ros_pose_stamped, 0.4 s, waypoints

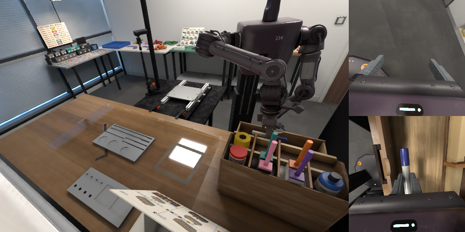R 553 -90 1062, 7 16 -98, 91 -41 0, 16. L 18 271 614, -20 66 -72, 71 61 36, 110. Base. Camera 1086 -399 1576, -79 -14 -60, -10 99 -10
right_pose: {position: {x: 0.5531, y: -0.0904, z: 1.0617}, orientation: {x: -0.836, y: -0.542, z: -0.074, w: 0.048}}
right_gripper: {position: 0.0165}
left_pose: {position: {x: 0.0178, y: 0.2711, z: 0.6144}, orientation: {x: -0.333, y: -0.866, z: -0.294, w: 0.230}}
left_gripper: {position: 0.1100}
base: {forward: 0.0000, left: 0.0000, turn_left: 0.000}

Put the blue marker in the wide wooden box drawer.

right_pose: {position: {x: 0.5529, y: -0.0898, z: 1.0188}, orientation: {x: -0.836, y: -0.542, z: -0.075, w: 0.047}}
right_gripper: {position: 0.0003}
left_pose: {position: {x: 0.0176, y: 0.2710, z: 0.6144}, orientation: {x: -0.333, y: -0.866, z: -0.295, w: 0.230}}
base: {forward: 0.0001, left: 0.0000, turn_left: 0.000}
